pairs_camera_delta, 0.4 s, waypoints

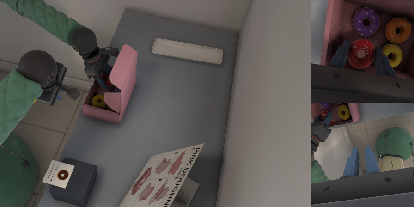R -288 -32 998, -4 25 97, -28 93 -25, 14. L -184 -88 1289, 29 61 74, -26 79 -55, 49. Base. Camera 1889, 8 -55 -83

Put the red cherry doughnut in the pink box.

R: position x=+0 y=+0 z=+0 | L: position x=-3 y=+18 z=+28 grip=+13 | base forward=+0 left=+0 turn_left=+0.0
